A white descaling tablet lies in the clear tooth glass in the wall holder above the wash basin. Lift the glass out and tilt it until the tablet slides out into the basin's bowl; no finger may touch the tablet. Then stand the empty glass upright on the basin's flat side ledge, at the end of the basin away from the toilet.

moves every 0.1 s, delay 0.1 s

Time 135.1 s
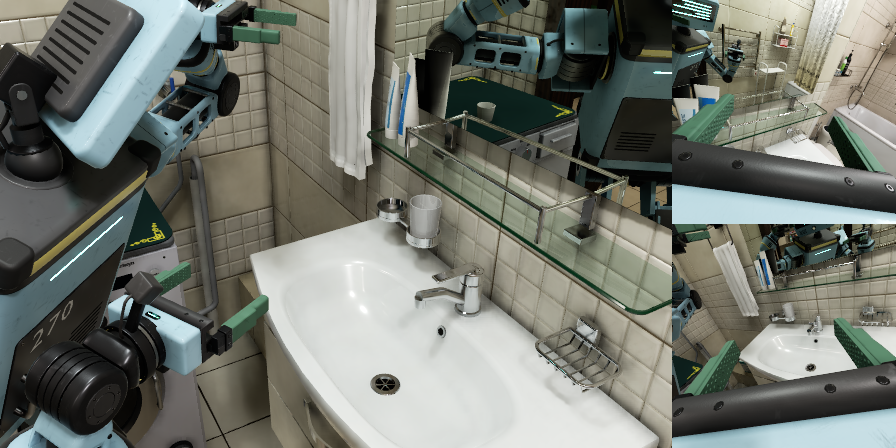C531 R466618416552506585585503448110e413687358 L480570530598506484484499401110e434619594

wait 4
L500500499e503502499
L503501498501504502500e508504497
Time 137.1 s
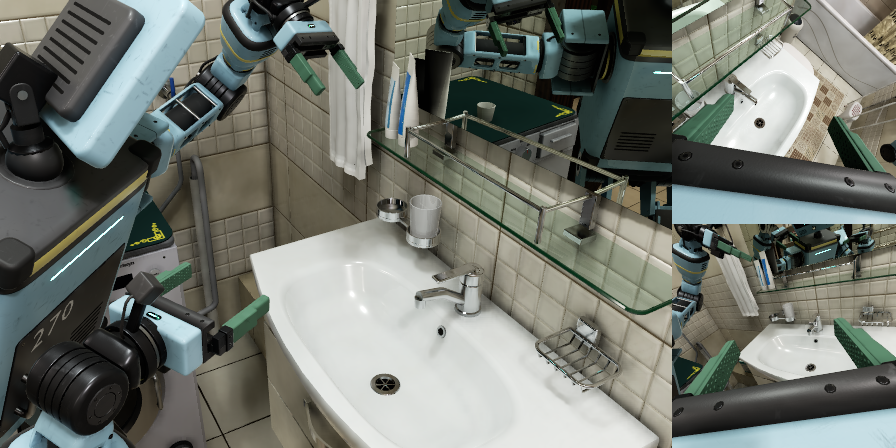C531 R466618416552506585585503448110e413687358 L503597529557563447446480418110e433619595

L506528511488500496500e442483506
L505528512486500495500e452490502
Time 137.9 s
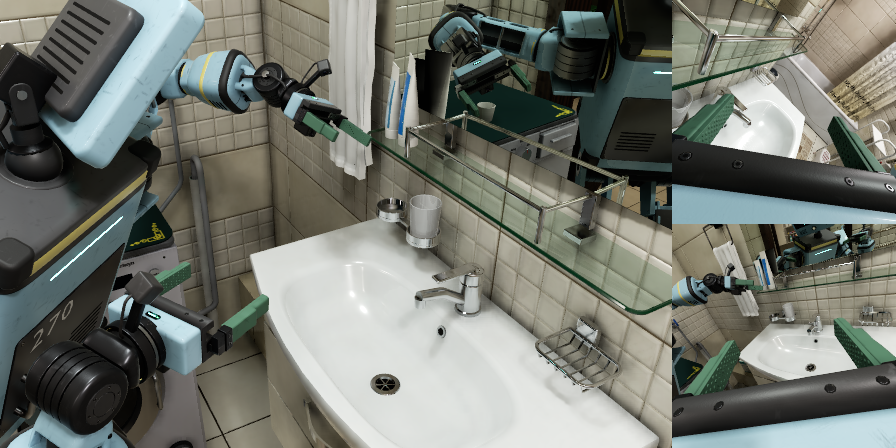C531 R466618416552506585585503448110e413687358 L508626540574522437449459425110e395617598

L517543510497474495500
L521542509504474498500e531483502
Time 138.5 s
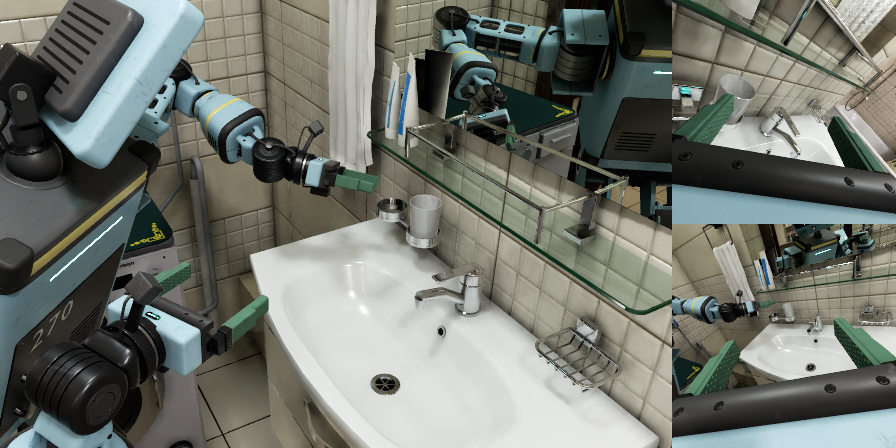C531 R466618416552506585585503448110e413687358 L521652546598516487493467406110e412616599

L521528505516478509500
L517523503514482509500
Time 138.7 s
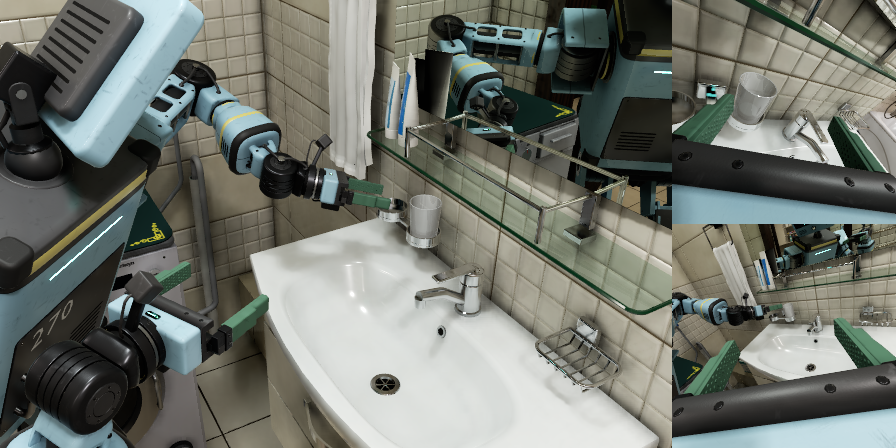C531 R466618416552506585585503448110e413687358 L526659547597523506511478403110e424621597

L514517501511485507500
L510512502508489505500
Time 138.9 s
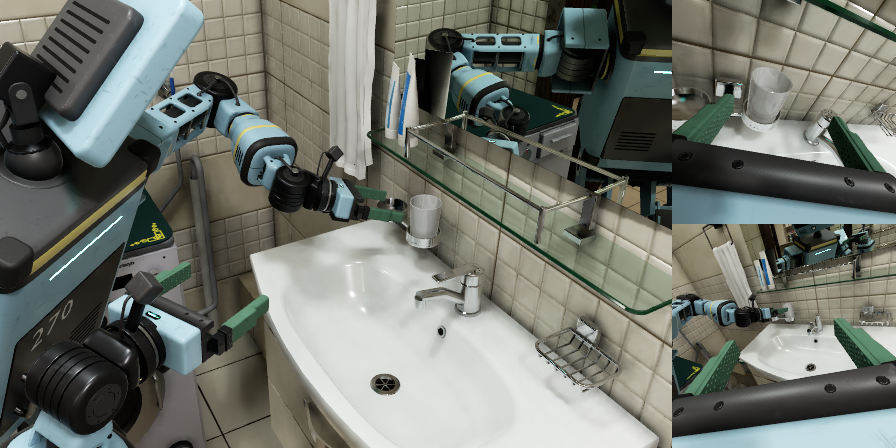C531 R467618416552506585585503448110e413687358 L530665548593528522526490404110e434626594

L506507501505492504500
L503503501503496502500
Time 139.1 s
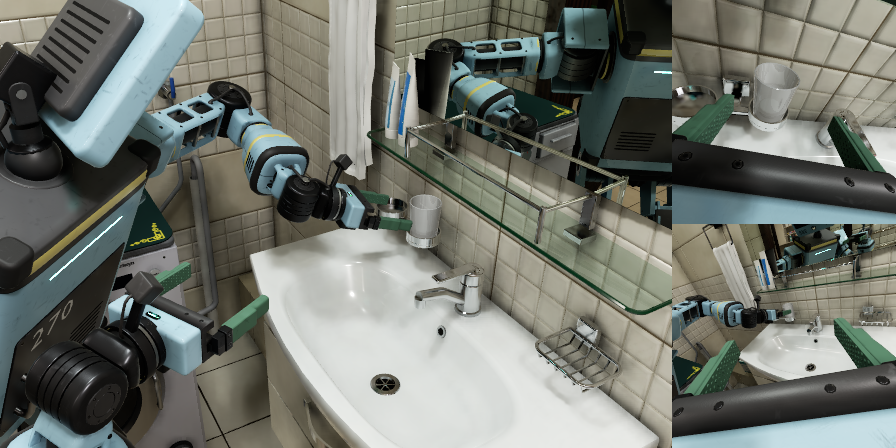C531 R467618416552506585585503448110e413687358 L532668549590530532534497406110e441630592

L501500500501499500500
L500500500
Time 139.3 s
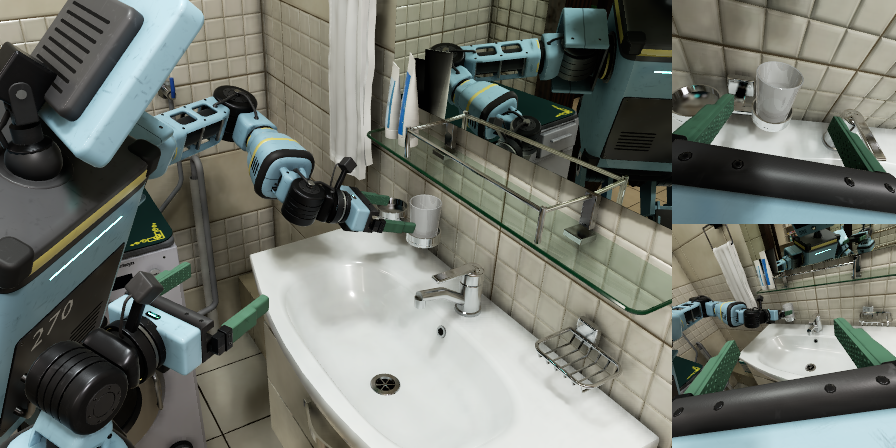C531 R467618416552506585585503448110e413687358 L533669549588531536538500407110e443631590

hold
L501500501500500500496
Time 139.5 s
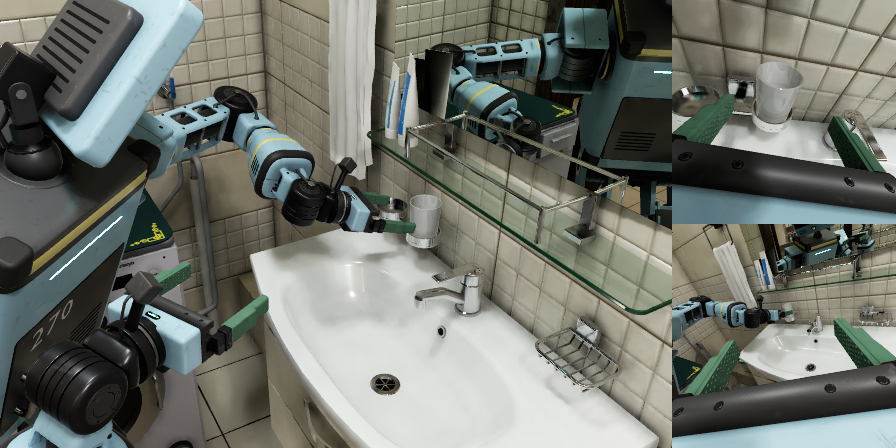C531 R466618416552506585585503448110e413687358 L533669549588531536538500407110e443632590

L507503505
L514506509500500500492
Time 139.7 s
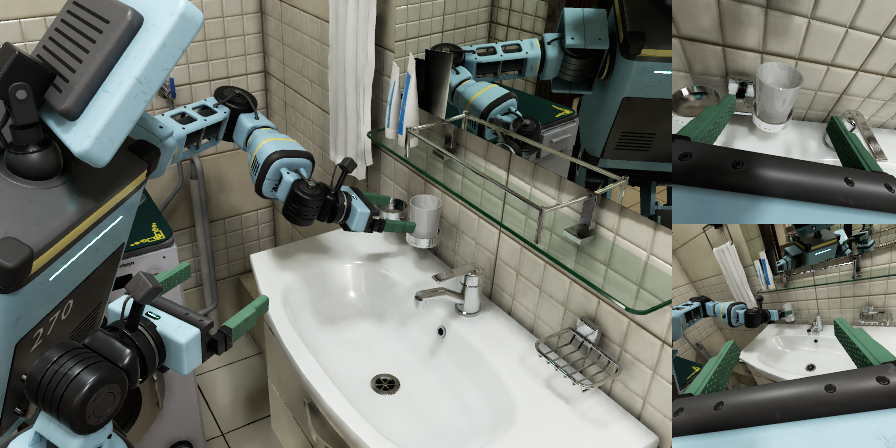C531 R466618416552506585585503448110e413687358 L533669549588531536538500407106e443632590

L523511514
L529513518499500500492
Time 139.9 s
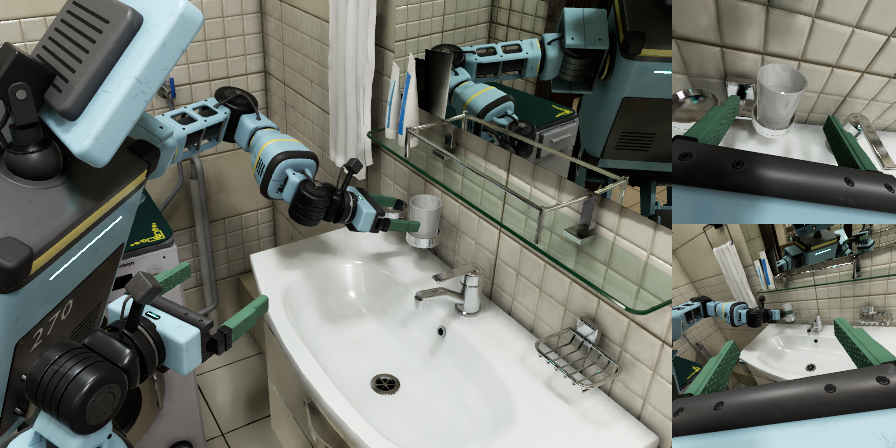C531 R466618416552506585585503448110e413687358 L539671553588531536538500407098e444632590

L529512516
L524509511500500500493
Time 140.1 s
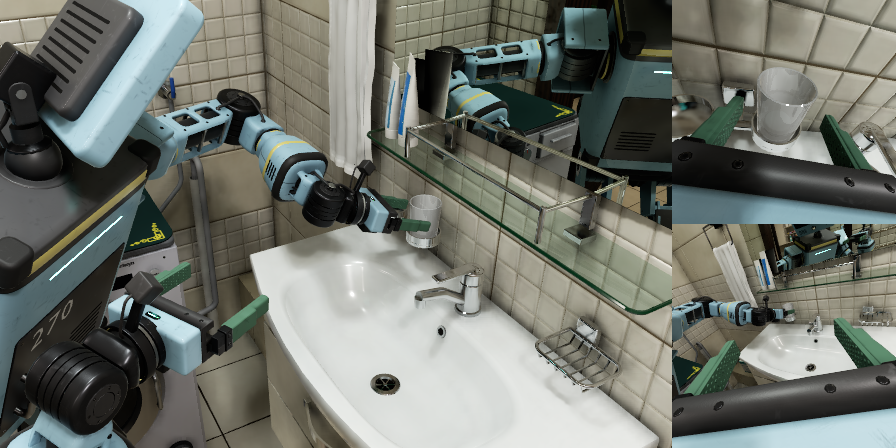C531 R466618416552506585585503448110e413687358 L544673556588531536538500408090e445633589

L517506507
L511504504
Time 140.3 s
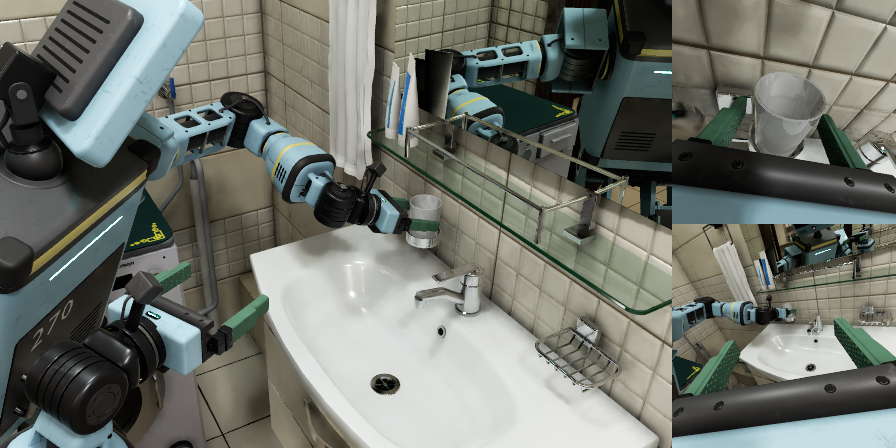C531 R466618416552506585585503448110e413687358 L549675558588531536538500408083e447634588

L505502502
hold
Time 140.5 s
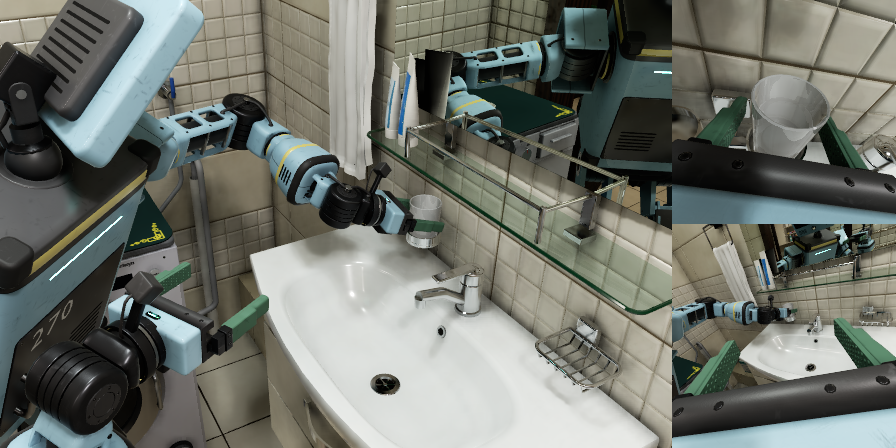C531 R466618416552506585585503448110e413687358 L551676559588531536538500408083e448635587

L500500500
L500500500500500500492
hold
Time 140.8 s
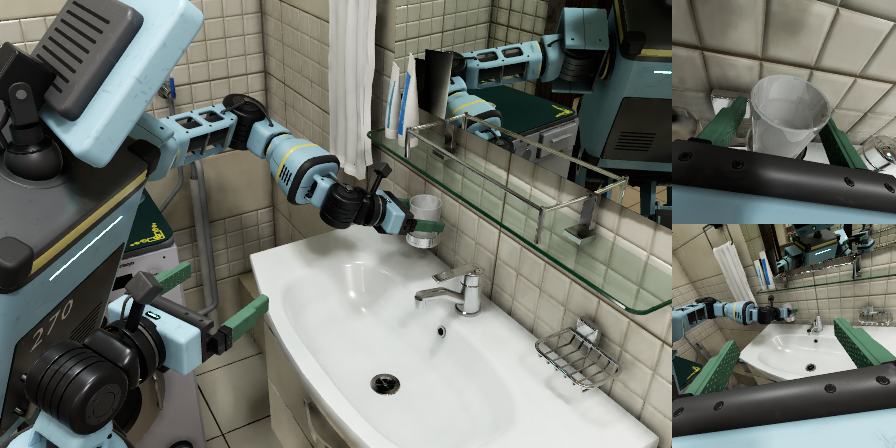C531 R466618416552506585585503448110e413687358 L551676559588531536538500407083e448635587

hold
L500500500500500500492
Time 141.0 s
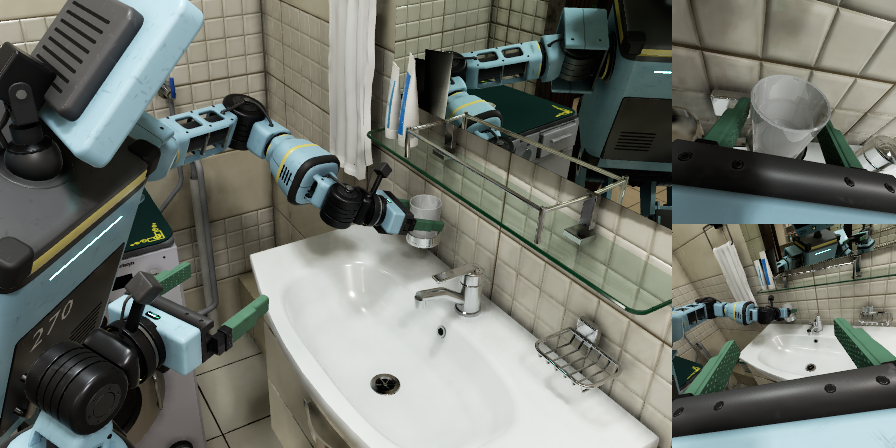C531 R466618416552506585585503448110e413687358 L551676559588531536538500407075e448635587

hold
L500500500500500500492
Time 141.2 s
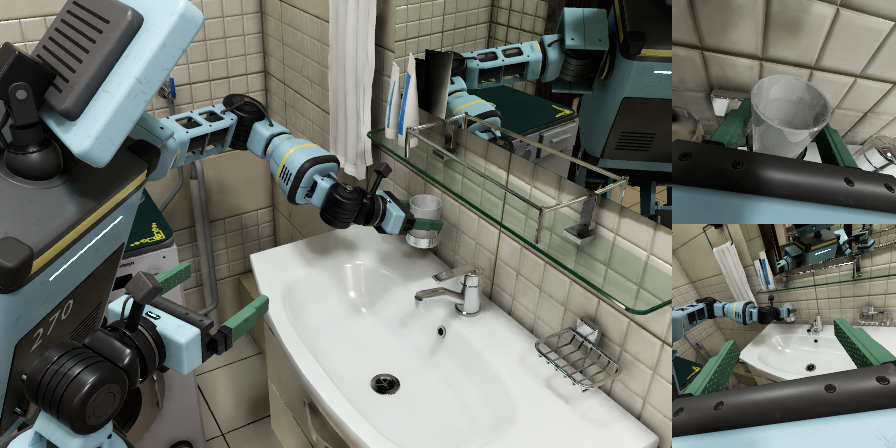C531 R466618416552506585585503448110e413687358 L551676559588531536538500407067e448635587

hold
L500500500500500500492
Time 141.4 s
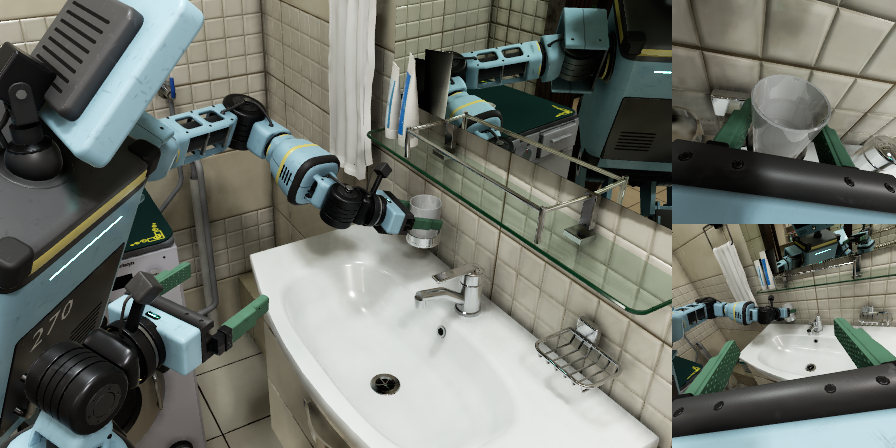C531 R466618416552506585585503448110e413687358 L551676559588531536538500407063e448635587

L500498500
L500494500
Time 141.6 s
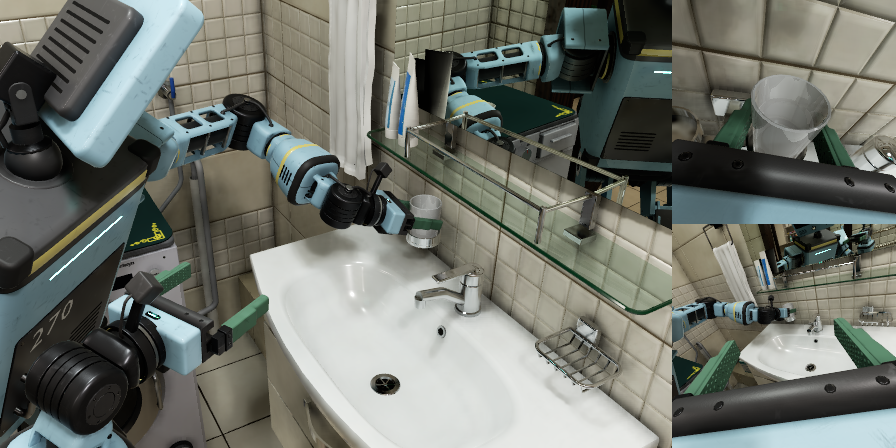C531 R466618416552506585585503448110e413687358 L551676559588531536538500407063e448635587

L500489500
L500485500
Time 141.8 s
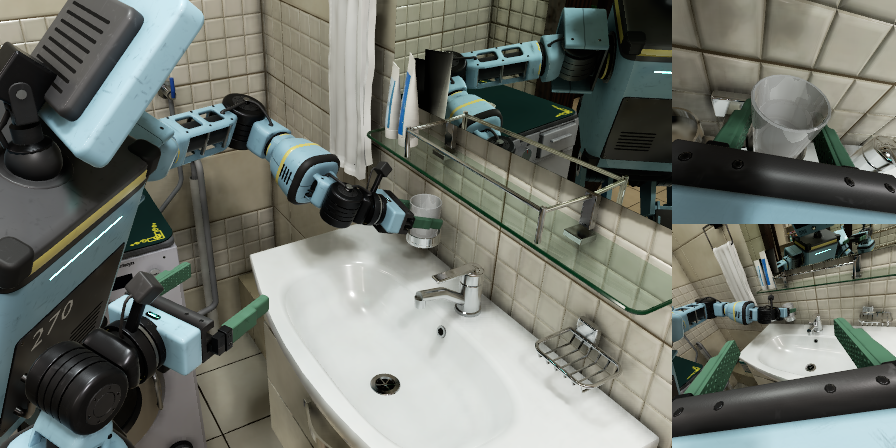C531 R467618416552506585585503448110e413687358 L551675559588531536538500407063e448635588

L500485500
L500488501
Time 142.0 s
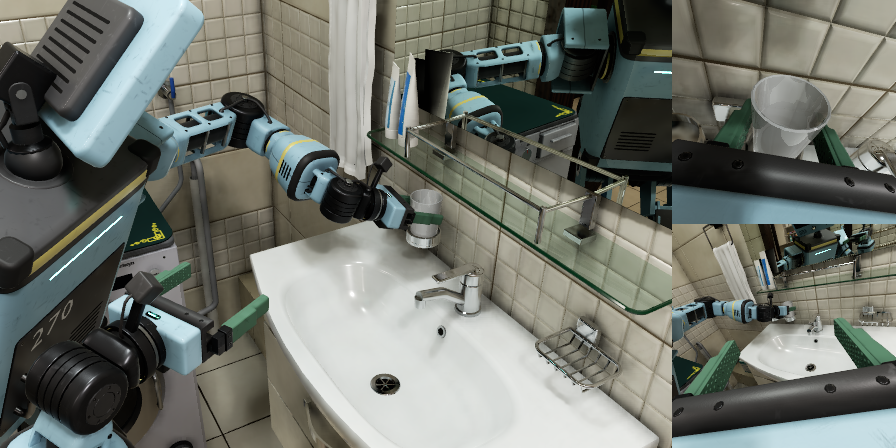C531 R466618416552506585585503448110e413687358 L551672559588531536538500407063e447634588

L500493500
hold
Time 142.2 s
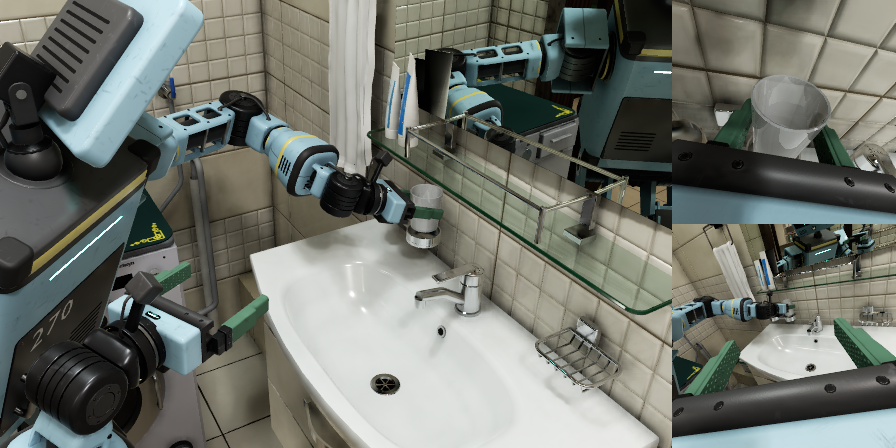C531 R466618416552506585585503448110e413687358 L551669559588531536538500408063e447633588

hold
hold
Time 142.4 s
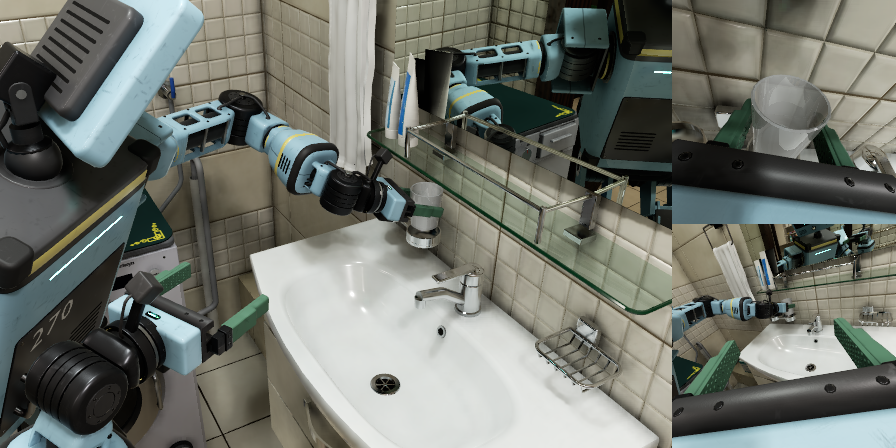C531 R466618416552506585585503448110e413687358 L551669559588531536538500408063e447633588

L493500495497501499500
L483500490494501499500
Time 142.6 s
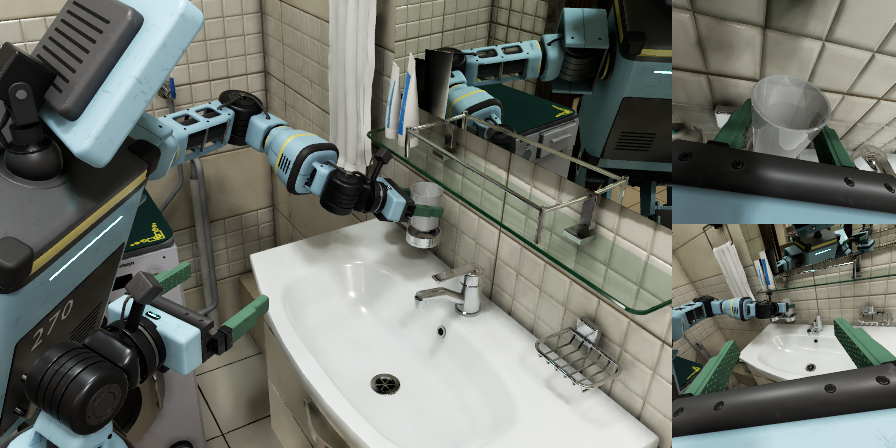C531 R467618416552506585585503448110e413687358 L550669558588531535537498407063e446633589

L471500484491501498500
L463501477487501498500
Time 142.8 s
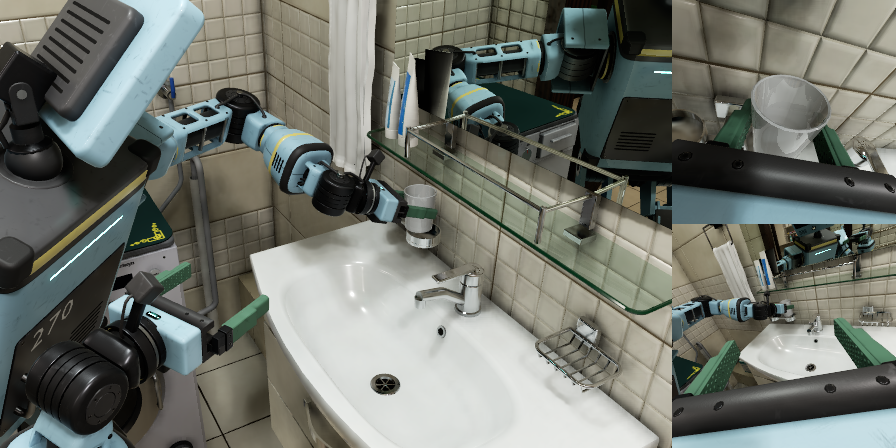C531 R467618416552506585585503448110e413687358 L546669556589532533537494407063e445632589

L460509469481501498500
L463518464475501498500
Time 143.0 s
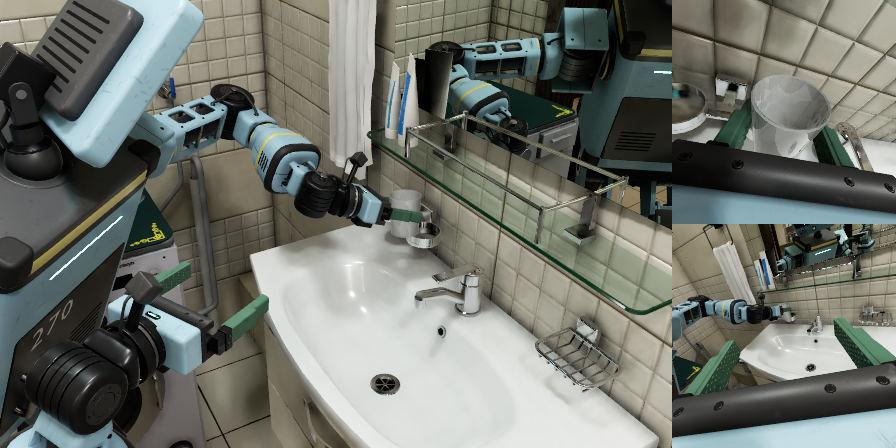C531 R466618416552506585585503448110e413687358 L535670548590534527535478409063e441630592

L472527462472501499500
L481533463470500500500
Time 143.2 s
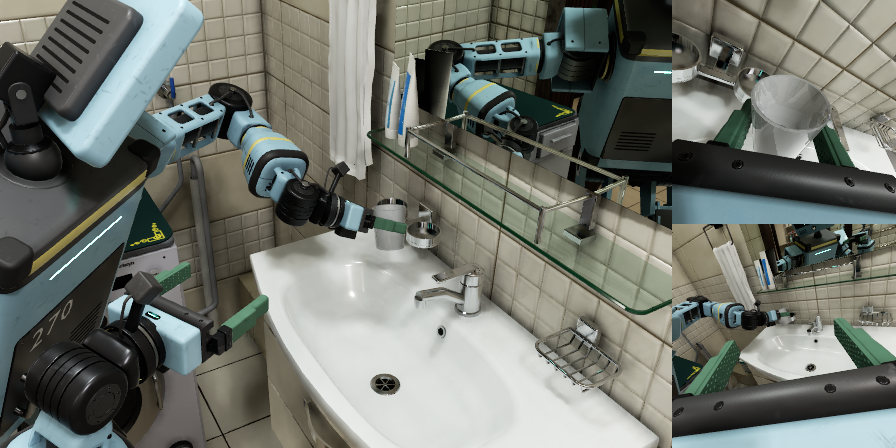C531 R466618416552506585585503448110e413687358 L529676539591538518534459415063e441631592

L489538464470500502500
L493539465470500503500
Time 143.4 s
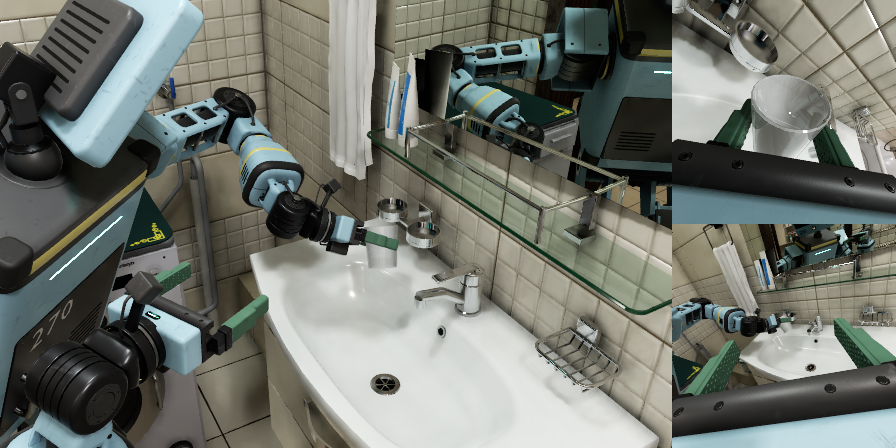C531 R466618416552506585585503448110e413687358 L526682533591540512534445424063e442633591

L495539468470499504500e513516490
L496538471471498506500e512514491
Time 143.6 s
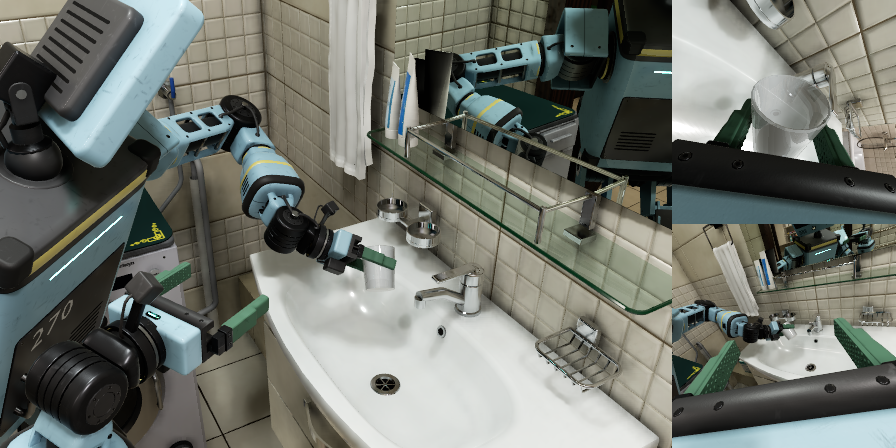C531 R466618416552506585585503448110e413687358 L525690526590544502535430438063e444637589

L498536475472498508500
L498535480472498509500
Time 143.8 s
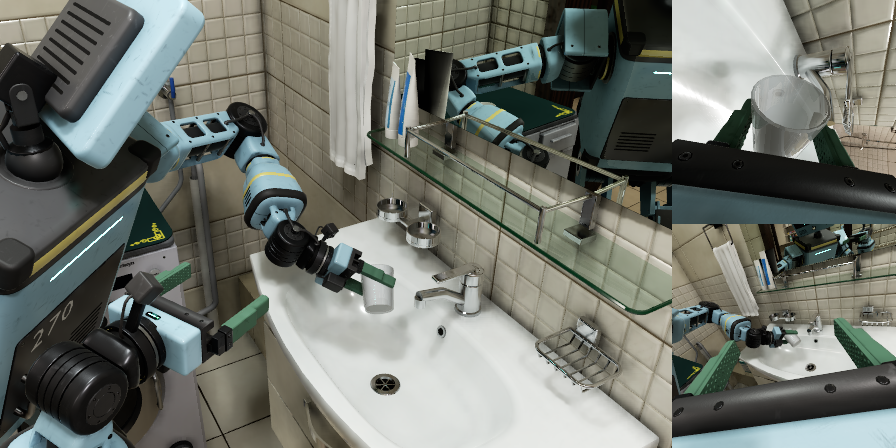C531 R466618416552506585585503448110e413687358 L525699520588547493539420455063e447640587

L498532485473497510500
L499528489475496510500
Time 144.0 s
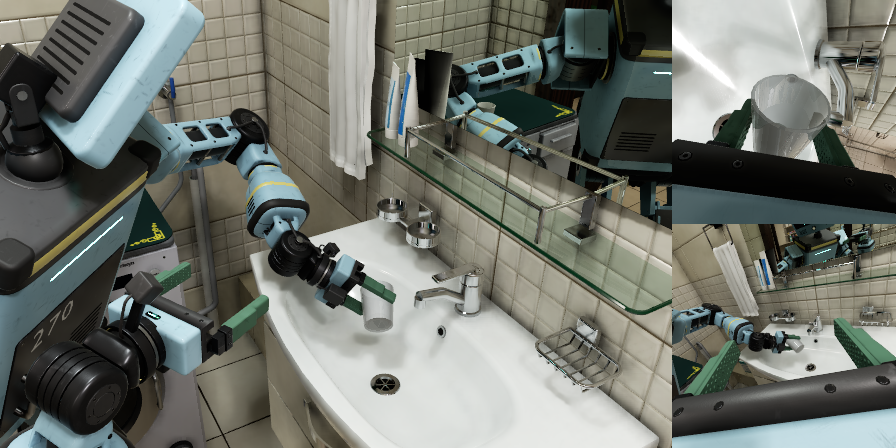C531 R466618416552506585585503448110e413687358 L525706516585550485545415473063e448643586

L500525492477495511500
L500521494479495511500
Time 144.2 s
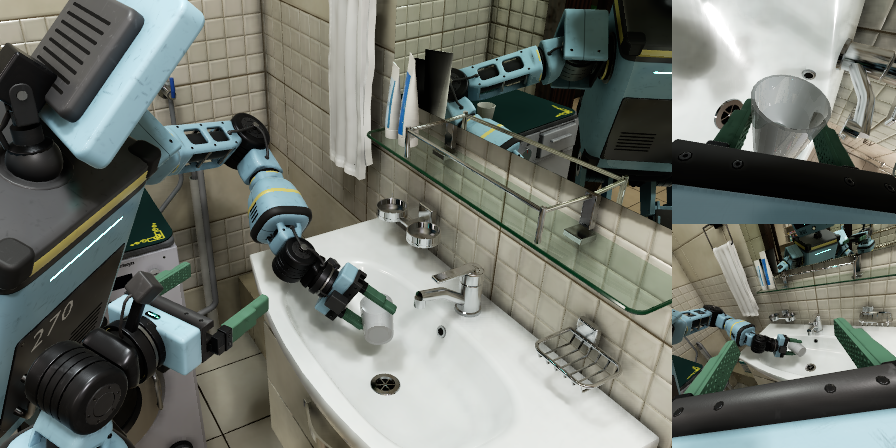C531 R466618416552506585585503448110e413687358 L525714513581554476554416495063e448646585

L500514496481494510500
L499509498484494509500
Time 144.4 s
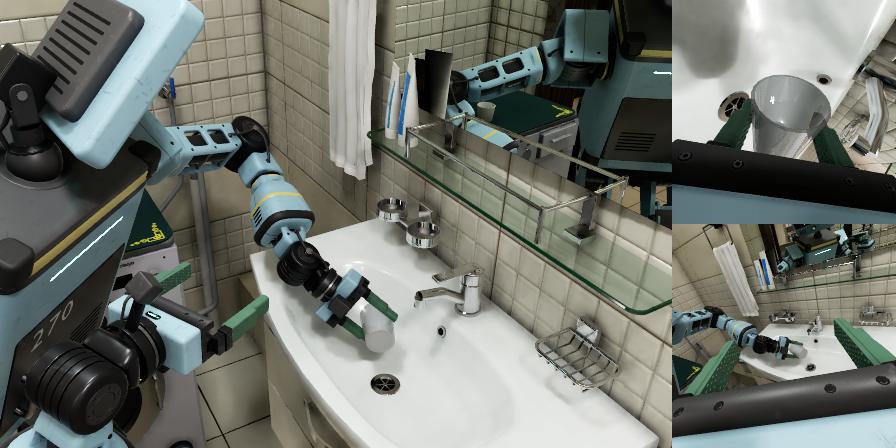C531 R466618416552506585585503448110e413687358 L525717512578556472559420506063e448647585

L499504499487494507500
L500502500489494505500
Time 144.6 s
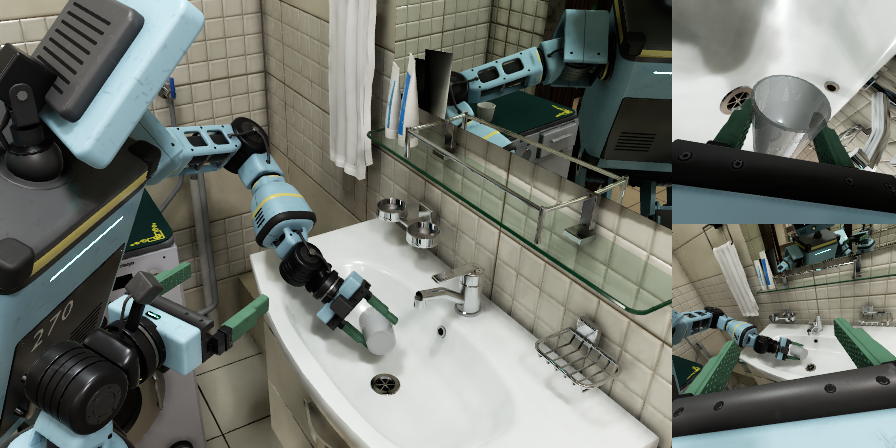C531 R466618416552506585585503448110e413687358 L525718512576557469563425518063e448648585

L500501500492495504500
L500500500493495503500
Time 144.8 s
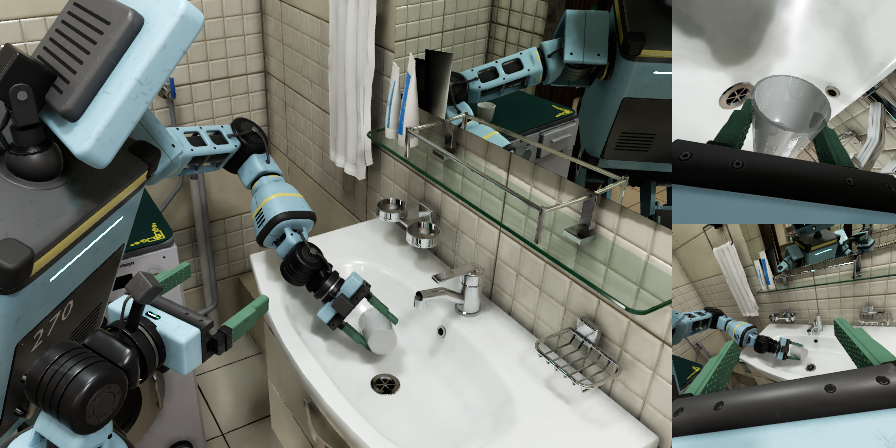C531 R466618416552506585585503448110e413687358 L525718512576557468565429527063e448648585

L500499500493495503500
L500500500494496503500
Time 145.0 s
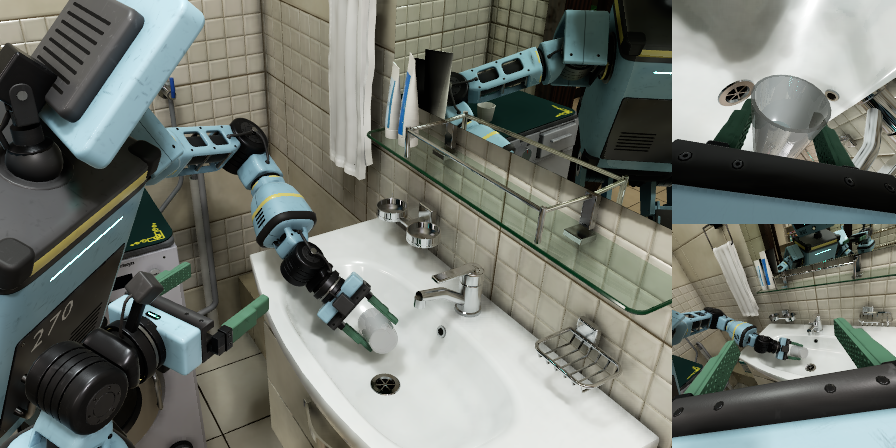C531 R466618416552506585585503448110e413687358 L525718512576557468565432533063e447648585

L500501500495496503500
L500500500495496502500e501498500
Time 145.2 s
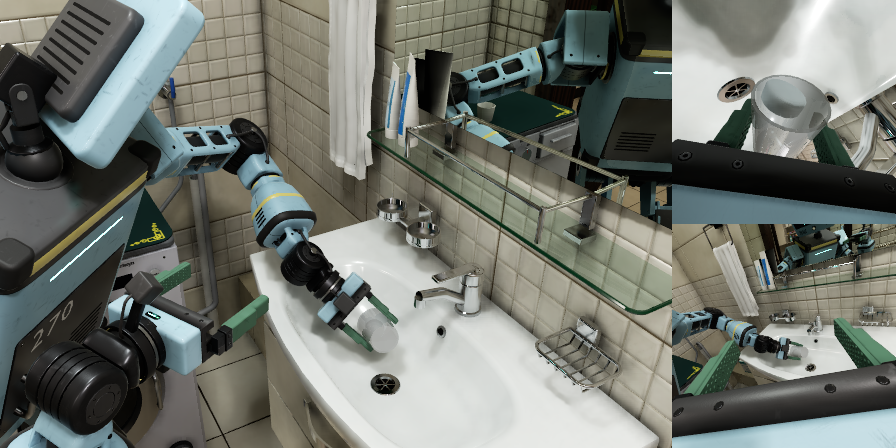C531 R466618416552506585585503448110e413687358 L525718512575557468566435538063e447648585

L499500500495496502500
L500500500495497502500
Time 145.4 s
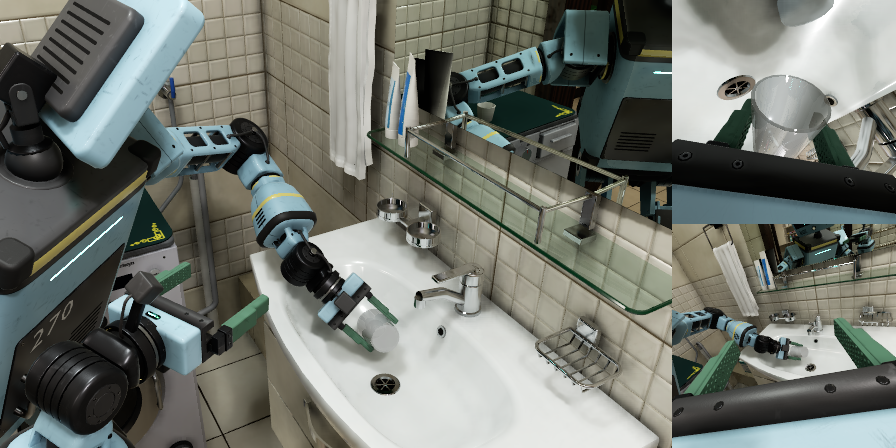C531 R466618416552506585585503448110e413687358 L525718512576557468565437542063e447648585

L500500500496497502500
L500499500496497502500
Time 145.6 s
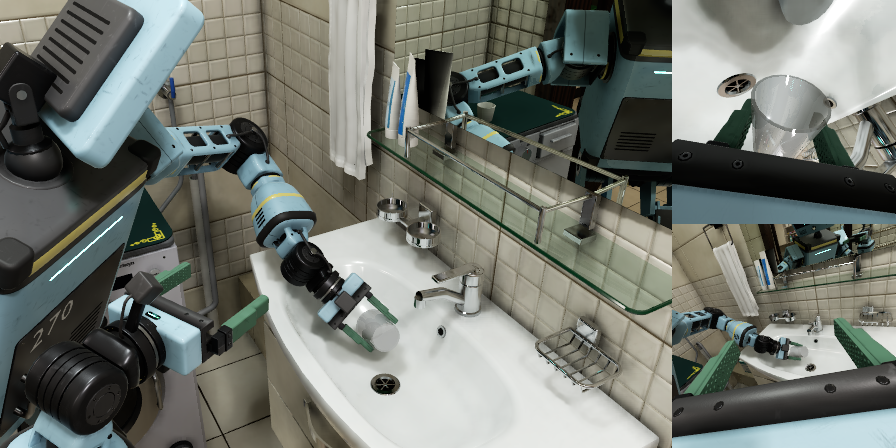C531 R466618416552506585585503448110e413687358 L525719512575557467565440546063e447648585

hold
hold
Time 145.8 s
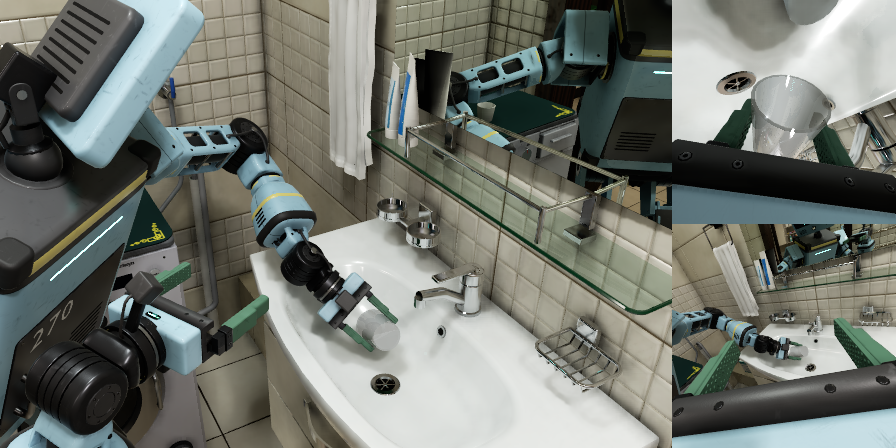C531 R466618416552506585585503448110e413687358 L525718512575557467565442549063e447648585

L500495501504501498500
L500489502508503495500
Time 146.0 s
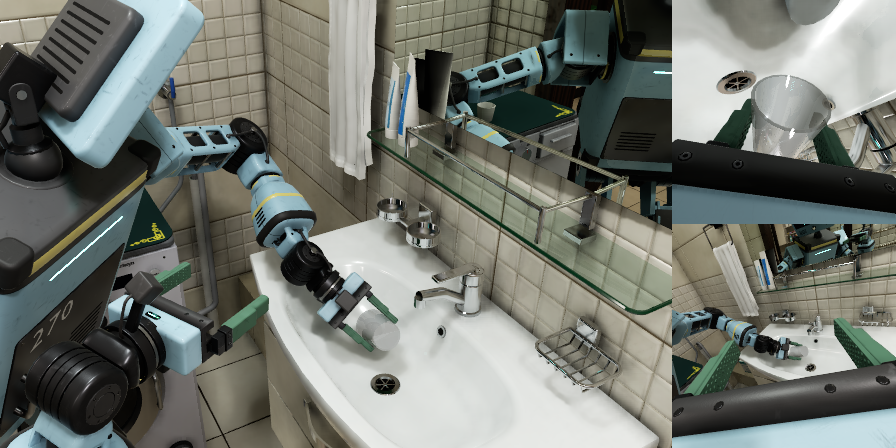C531 R466618416552506585585503448110e413687358 L525718512575557468565442549063e447648585

L500481503512505492500
L500475504517507490500
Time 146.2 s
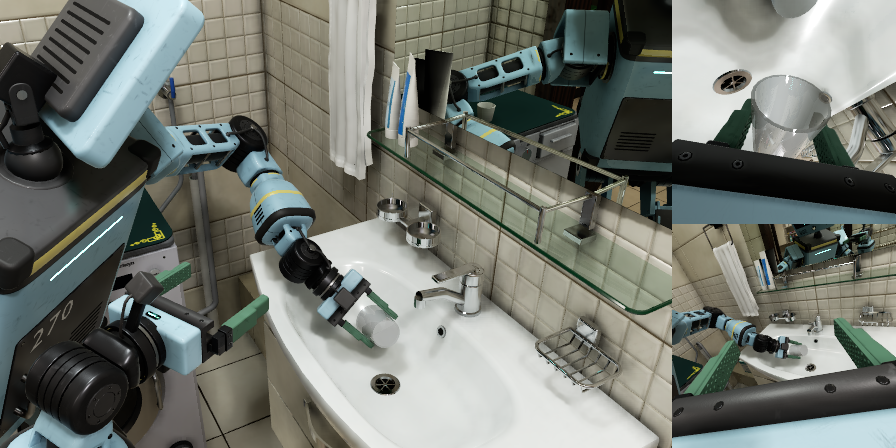C531 R466618416552506585585503448110e413687358 L525715512577556470564435542063e447647585

L499470507522507489500
L498467509525508488500
